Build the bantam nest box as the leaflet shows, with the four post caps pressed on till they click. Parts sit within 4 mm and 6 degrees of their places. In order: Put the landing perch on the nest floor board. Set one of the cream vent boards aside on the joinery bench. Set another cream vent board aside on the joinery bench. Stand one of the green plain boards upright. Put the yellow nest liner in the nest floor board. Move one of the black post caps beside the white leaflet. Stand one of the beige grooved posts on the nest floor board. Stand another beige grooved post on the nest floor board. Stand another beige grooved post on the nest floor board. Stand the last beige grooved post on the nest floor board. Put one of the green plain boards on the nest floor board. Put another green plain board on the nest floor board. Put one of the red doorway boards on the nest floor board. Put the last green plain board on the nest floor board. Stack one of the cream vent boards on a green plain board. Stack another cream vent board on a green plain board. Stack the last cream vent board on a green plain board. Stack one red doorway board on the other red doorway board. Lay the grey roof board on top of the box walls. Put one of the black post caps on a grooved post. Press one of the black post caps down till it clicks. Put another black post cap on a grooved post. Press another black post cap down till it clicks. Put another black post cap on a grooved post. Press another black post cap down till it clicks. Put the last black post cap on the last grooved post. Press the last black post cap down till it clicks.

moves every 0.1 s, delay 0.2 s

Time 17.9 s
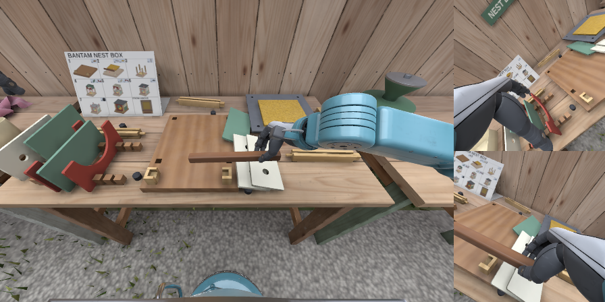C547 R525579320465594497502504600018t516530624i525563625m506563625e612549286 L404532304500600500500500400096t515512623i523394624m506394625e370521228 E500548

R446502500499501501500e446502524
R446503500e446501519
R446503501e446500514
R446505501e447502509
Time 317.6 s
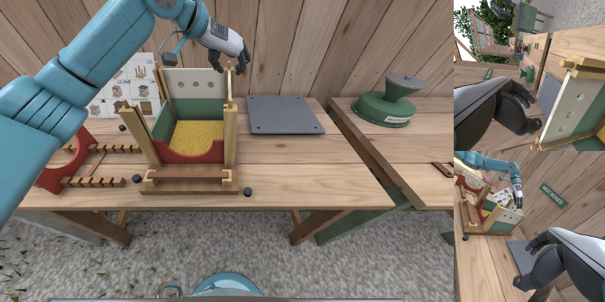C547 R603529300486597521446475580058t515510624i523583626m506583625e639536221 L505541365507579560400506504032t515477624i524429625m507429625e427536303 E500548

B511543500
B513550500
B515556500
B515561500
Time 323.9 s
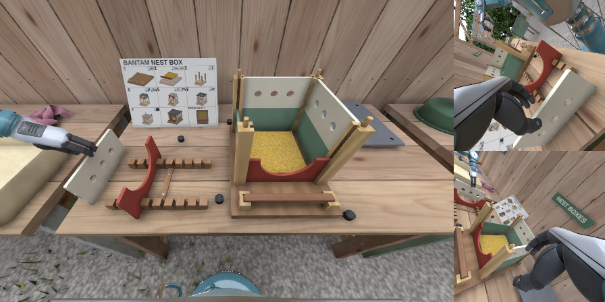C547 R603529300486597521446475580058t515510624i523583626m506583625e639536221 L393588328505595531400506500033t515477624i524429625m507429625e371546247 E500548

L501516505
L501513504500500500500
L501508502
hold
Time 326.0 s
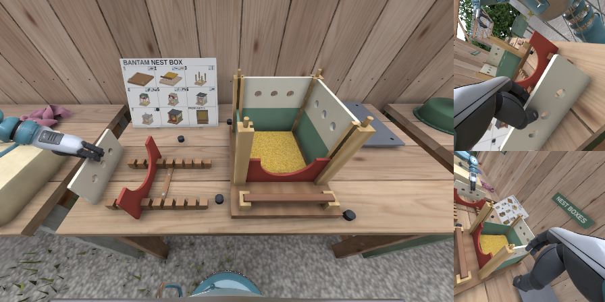C547 R603529300486597521446475580058t515510624i523583626m506583625e639536221 L393597331506595531400506501003t516461622i523442625m506443624e372550250 E500548

L500481500
L500482499
L500484500
L500490500
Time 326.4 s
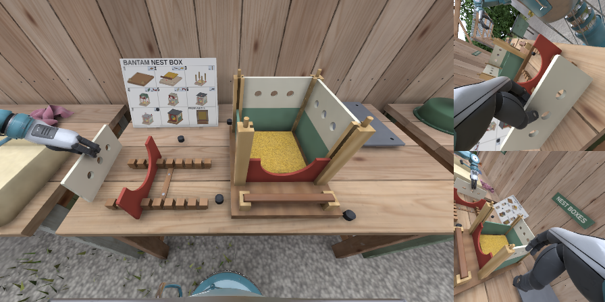C547 R603529300486597521446475580058t515510624i523583626m506583625e639536221 L393591331506595531400506501003t516461623i523443625m507443624e372549250 E500548

hold
hold
hold
L504490501
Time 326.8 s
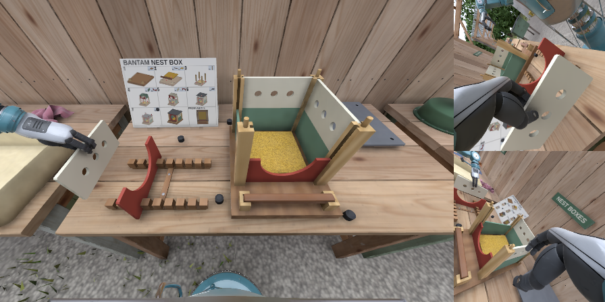C547 R603529300486597521446475580058t515510624i523583626m506583625e639536221 L393586331506595531400506501003t516461623i523443625m507443624e372548250 E500548

L509479502
L515466502
L518457503
L520452503
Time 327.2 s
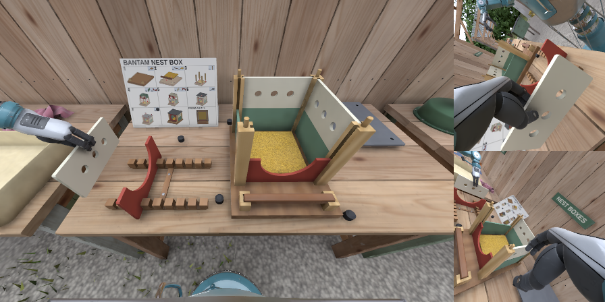C547 R603529300486597521446475580058t515510624i523583626m506583625e639536221 L395582331506595531400506501003t516461623i523443625m507443624e372547251 E500548

L521450504
L521450504500501499500
L521450504e510487524
L521451503e511484524
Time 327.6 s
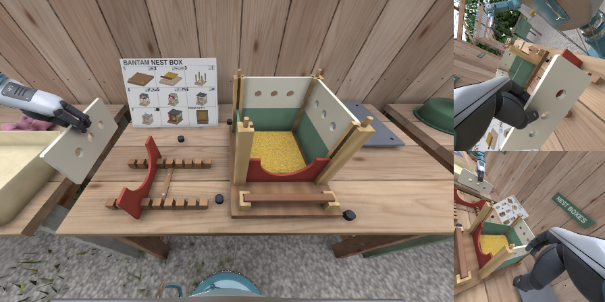C547 R603529300486597521446475580058t515510624i523583626m506583625e639536221 L403563332506595531400506501003t516461623i523443625m507443624e374545257 E500548

L521451503e513482525
L523452504e516481527
L527454505e518480526
L532458506e520477526
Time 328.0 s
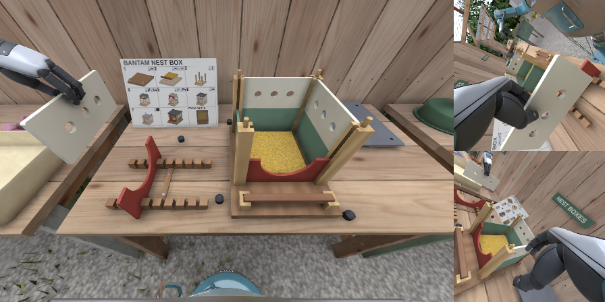C547 R603529300486597521446475580058t515510624i523583626m506583625e639536221 L412543334507595531400506501003t516461623i523443625m507443624e379539267 E500548

L536462506500501499500
L541467507
L545473508
L549481509
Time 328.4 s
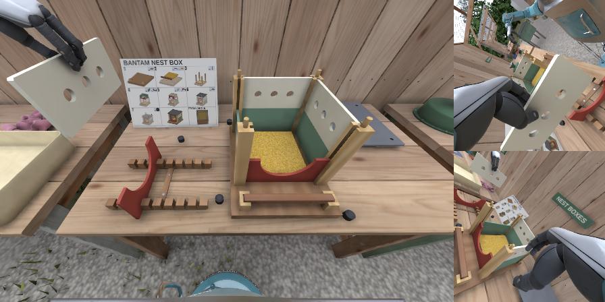C547 R603529300486597521446475580058t515510624i523583626m506583625e639536221 L425525336507595530400507502003t516461623i523443625m507443624e387530278 E500548

L551487509501501500500
L552493509
L553497509
L553499509e525492514
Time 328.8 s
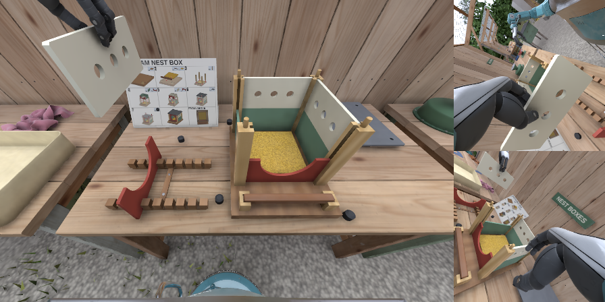C547 R603529300486597521446475580058t515510624i523583626m506583625e639536221 L445516340507595530400507503003t516461623i523443625m507443624e398524288 E500548

Re500500500 L553499509500501499500
L552499509
L552499508
L553501508501500499500
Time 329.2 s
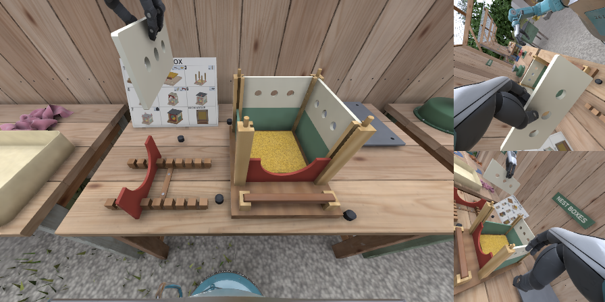C547 R603529300486597521446475580058t515510624i523583626m506583625e639536221 L467515344508595530400507504003t516461623i523443625m507443624e410520294 E500548

L553500510501501499500
L552499510
L551500508
L548504507t501482493
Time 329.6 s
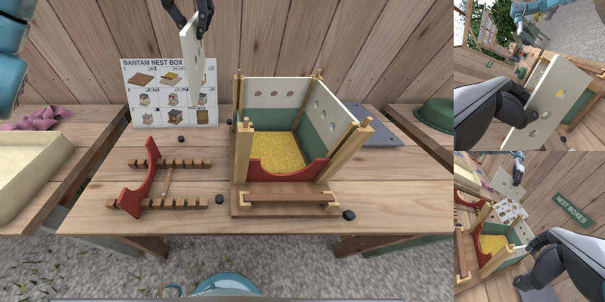C547 R603529300486597521446475580058t515510624i523583626m506583625e639536221 L489516348509595531400508505003t516461623i523443625m507443624e425517299 E500548

L542508507501501499500
L528513506
L515516503
L505511501
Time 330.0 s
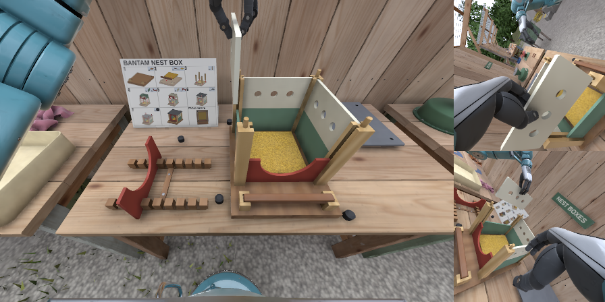C547 R603529300486597521446475580058t515510624i523583626m506583625e639536221 L509517351509595531400508506003t516461623i523443625m507443624e441515301 E500548

hold
hold
hold
L501506499
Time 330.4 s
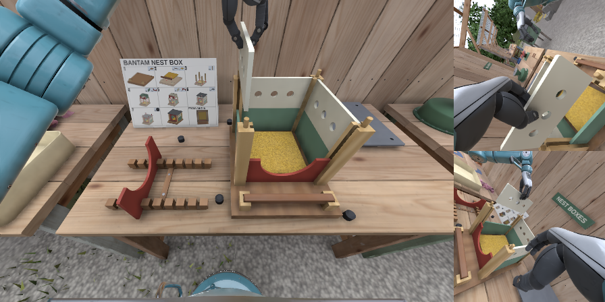C547 R603529300486597521446475580058t515510624i523583626m506583625e639536221 L513522352510594531401508506003t516462623i523443625m507443624e443517302 E500548

L501513499499499501500
L501516500
L501514500500500501500
L500509499
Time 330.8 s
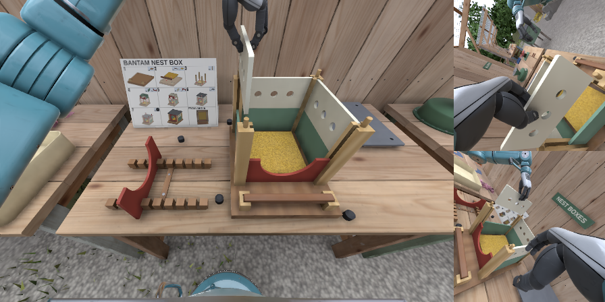C547 R603529300486597521446475580058t515510624i523583626m506583625e639536221 L514524352509595531400508505003t516462623i523443625m507443624e442519302 E500548

hold
L500500500
hold
hold
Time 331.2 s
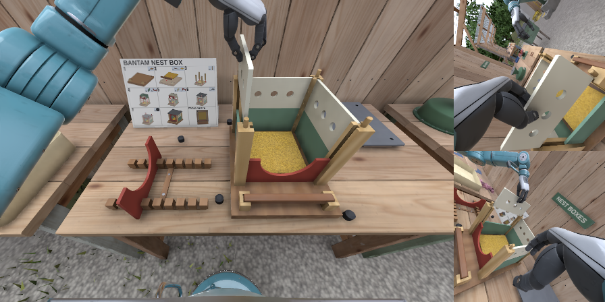C547 R603529300486597521446475580058t515510624i523583626m506583625e639536221 L514528352508595531400507505003t516462623i523443625m507443624e441522303 E500548

L500500500
L500502500
L500503500
L500503500
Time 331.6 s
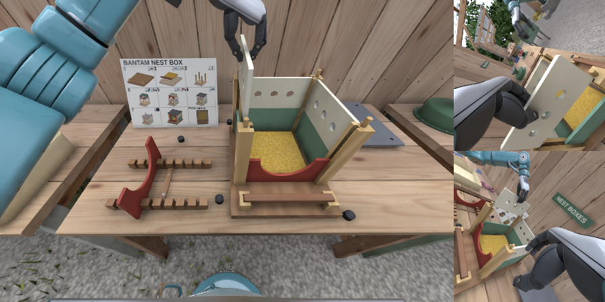C547 R603529300486597521446475580058t515510624i523583626m506583625e639536221 L514528352508595531400507505003t516462623i523443625m507443624e441522303 E500548

L499502500
L499502500
L500502500
hold
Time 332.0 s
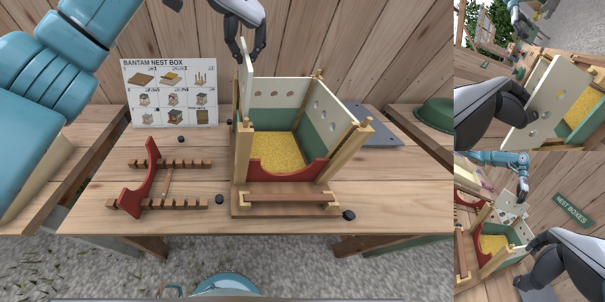C547 R603529300486597521446475580058t515510624i523583626m506583625e639536221 L514530352508595531400507505003t516462623i523443625m507443624e441523303 E500548

hold
L500499500
hold
L500503500e497498500
L500511500
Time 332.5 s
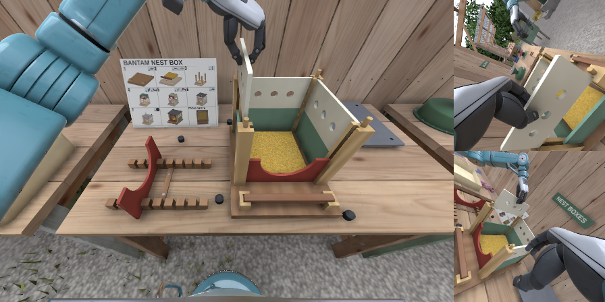C547 R603529300486597521446475580058t515510624i523583626m506583625e639536221 L514530352508595531400507505003t516462623i523443625m507443624e440523303 E500548

L500520500500499500500
L500527499
L500532500
L500535500
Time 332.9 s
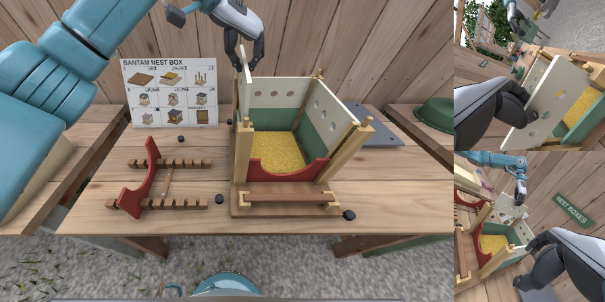C547 R603529300486597521446475580058t515510624i523583626m506583625e639536221 L514536352508595531400507505003t516462623i523443625m507443624e438525303 E500548

L500535500
L500534499
L500528499
L500519500
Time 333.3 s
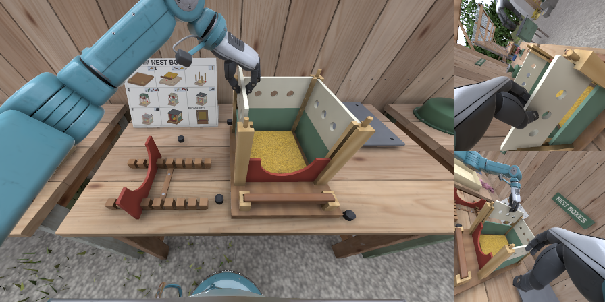C547 R603529300486597521446475580058t515510624i523583626m506583625e639536221 L514551352508595531400507505003t516462623i523443625m507443624e435535304 E500548

L500512500
L500509500t501482492i499509496m499510495
L500506500
hold
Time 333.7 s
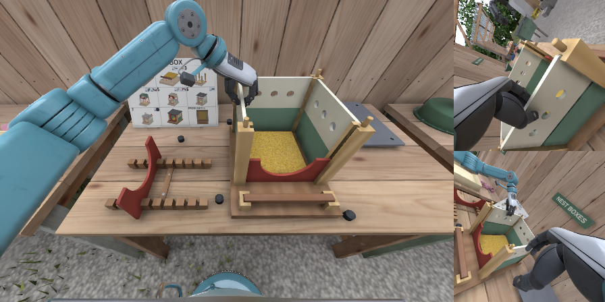C547 R603529300486597521446475580058t515510624i523583626m506583625e639536221 L514558352508595531400507505003t516462623i523443625m507443624e433541303 E500548

hold
L500500500500500501500t500486495i499507498m499508496
Lt500495499i499502500m500503499
Lt500501500i500499500m500499500
Lt500501500
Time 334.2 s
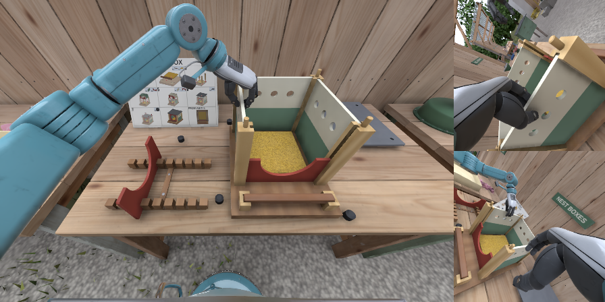C547 R603529300486597521446475580058t515510624i523583626m506583625e639536221 L514560352507595531400506505004t516462623i524443625m506443624e433542303 E500548

L500501500t500501500i500498500m500498500
Lt500502500i500498500m500498500
Lt500505500i500495500m500494500
Lt500507500i500495500m500494500
Lt500506501
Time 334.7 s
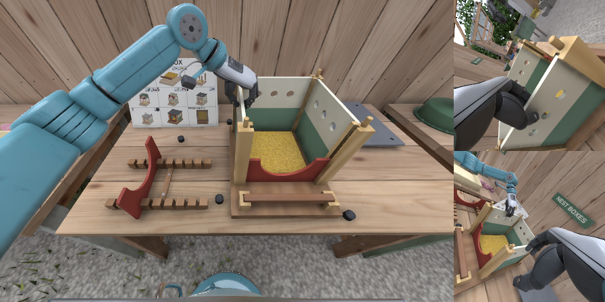C547 R603529300486597521446475580058t515510624i523583626m506583625e639536221 L514560352507595531400506505009t516464623i524440625m507441625e433541303 E500548

hold
L500499499i500499501
L499492497
L498484496i500499500
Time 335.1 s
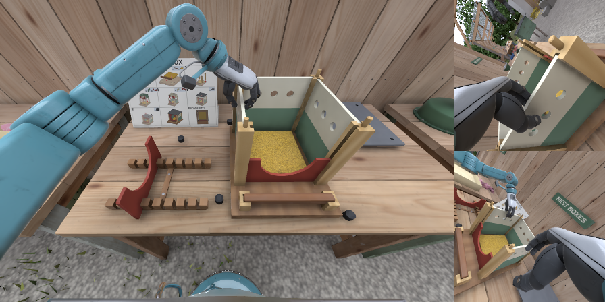C547 R603529300486597521446475580058t515510624i523583626m506583625e639536221 L514560352507595531400506505021t515471624i524435625m507435625e433541303 E500548

L498475494
L499469493t500503500i500498500m500497501e501480500
L500466495t500506500i500495500m500494500e502478499
L499466497t500505500e506477500
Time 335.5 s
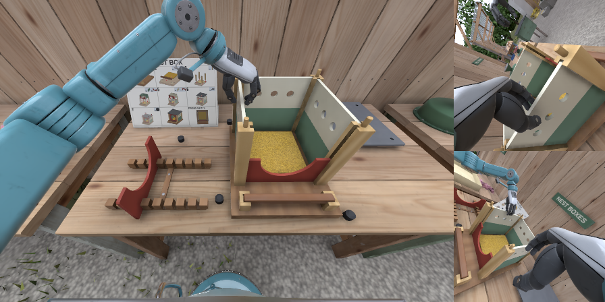C547 R603529300486597521446475580058t515510624i523583626m506583625e639536221 L513554350507595531400506505022t515472624i524434625m507435625e433538303 E500548

L500472499
L500480499
L500490500
hold
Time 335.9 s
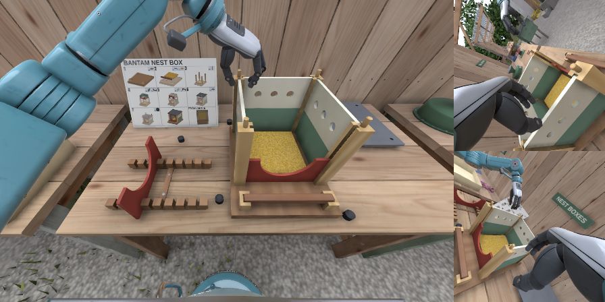C547 R603529300486597521446475580058t515510624i523583626m506583625e639536221 L513541349507595531400506505032t515477624i524430625m507429625e434530303 E500548

hold
L500500500
hold
B498503500
B492513500
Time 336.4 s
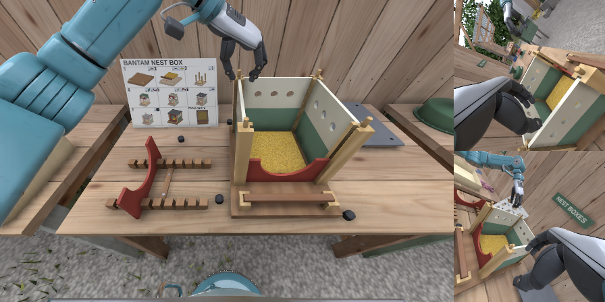C547 R603529300486597521446475580058t515510624i523583626m506583625e639536221 L513538349507595531400506505033t515477624i524430625m507429625e435528303 E500548

B483526500
B476538500
B471545501
B471546501
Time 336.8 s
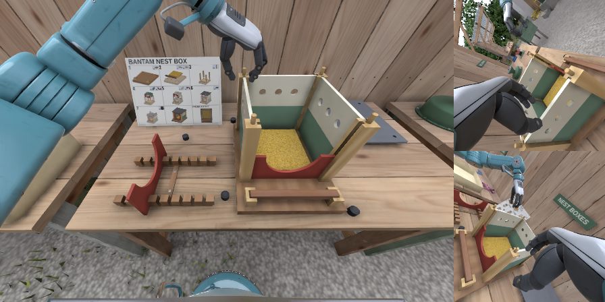C547 R603529300486597521446475580058t515510624i523583626m506583625e641536222 L513538349507595531400506505033t515477624i524429625m507429625e437528304 E500548

B473542500
B479533500
B486521500
B495508500
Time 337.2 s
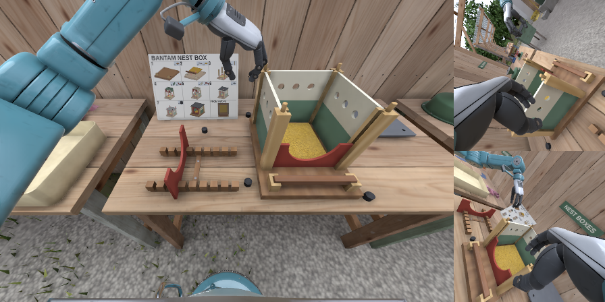C547 R604529300486597521446475580058t515510624i523583626m506583625e642536222 L513538349507595531400506505033t515477624i524430625m507429625e437528305 E500548

hold
hold
hold
hold
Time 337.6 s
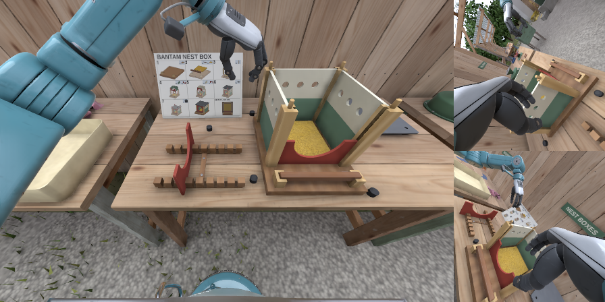C547 R603529300486597521446475580058t515510624i523583626m506583625e639536220 L513538349507595531400506505033t515477624i524430625m507429625e435528303 E500548

hold
hold
L494508500499500500500
L487516499498500500500
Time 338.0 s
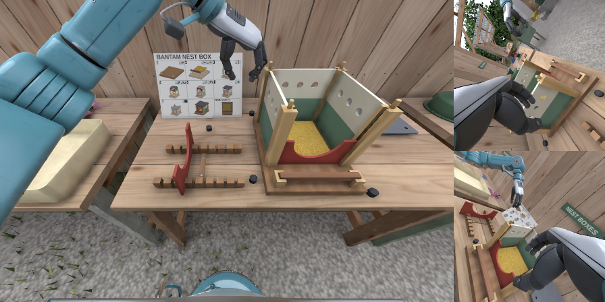C547 R603529300486597521446475580058t515510624i523583626m506583625e639536221 L513538349507595531400506505033t515477624i524430625m507429625e435528303 E500548

L478526500496499500500
L473533500495499500500
L470538500494500500500
L469539499494500500500
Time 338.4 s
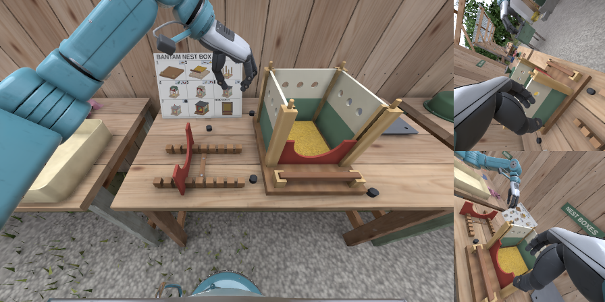C547 R603529300486597521446475580058t515510624i523583626m506583625e639536221 L506546349507596527400506504033t515477624i524429625m507429625e430533303 E500548

L469540499493500501500
L469540499493499501500
L469539500494499500500
L468539500494499500500e478518488
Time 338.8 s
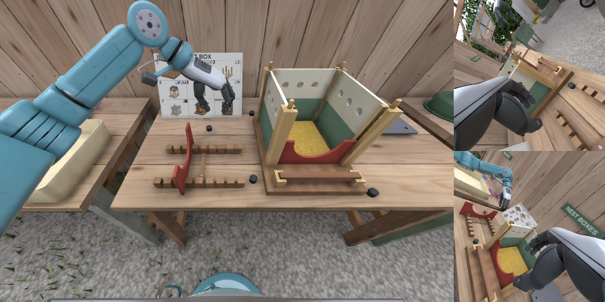C547 R603529300486597521446475580058t515510624i523583626m506583625e639536221 L494563348507598519400506503033t515477624i524429625m507429625e420544300 E500548

L468539499494500500500
L469540500494500501500
L470540500494499501500
L471539500494499500500
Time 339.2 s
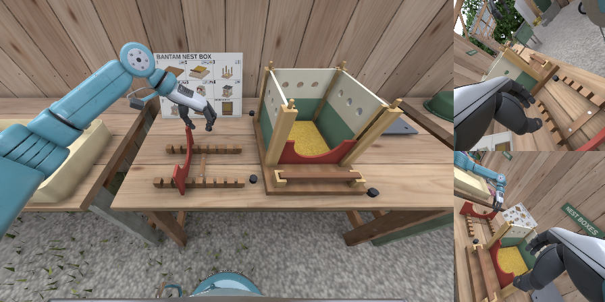C547 R603529300486597521446475580058t515510624i523583626m506583625e639536221 L480579347507599510400507501033t515477624i524429625m507429625e411553295 E500548

L473537499495499500500
L477536499496500501500
L486530500497500501500
L493523500
